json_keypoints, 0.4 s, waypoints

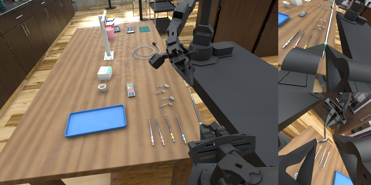R 324 -69 993, 3 87 -48, 55 39 74, 37. L 331 67 925, -5 -90 -44, -100 5 2, 5. Camera 537 320 1315, -10 -76 -64, -98 19 -7
{"right": {"points": [319.7, -174.0, 1051.4, 308.1, -80.0, 972.4, 339.2, -58.0, 1014.2]}, "left": {"points": [336.9, 175.0, 977.1, 318.3, 67.7, 925.1, 343.1, 66.5, 924.6]}}

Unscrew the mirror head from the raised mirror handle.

{"right": {"points": [316.9, -174.4, 1049.2, 292.5, -70.6, 987.3, 348.4, -68.6, 994.3]}, "left": {"points": [337.1, 174.9, 977.2, 320.6, 67.5, 925.3, 340.9, 66.5, 924.8]}}
